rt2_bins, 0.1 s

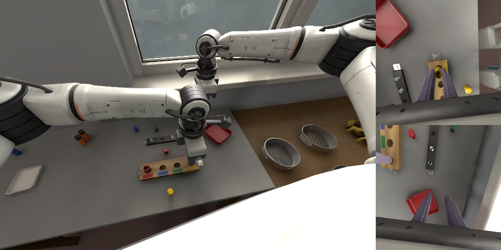R 510 -200 113, 0 0 -100, 99 -12 0, 36. L 339 -97 62, 0 0 -100, -99 12 0, 18. Base. Camera 144 -23 493, 62 -19 -76, -30 -95 0

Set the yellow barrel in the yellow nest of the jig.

0 128 128 128 128 128 128 184 128 128 124 128 128 128 229 128 128 128
